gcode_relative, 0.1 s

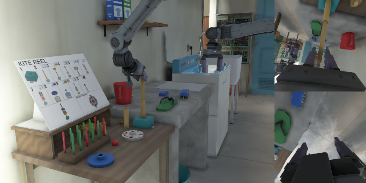R 388 51 950, 0 0 -100, 0 -100 0, 94. L 283 522 953, 60 -60 -53, 71 71 -1, 32. Base. Camera -897 925 1147, 93 -30 -21, -31 -95 -3

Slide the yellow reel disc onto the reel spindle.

T2 G91 G1 X-4.8 Y4.8 Z1.4
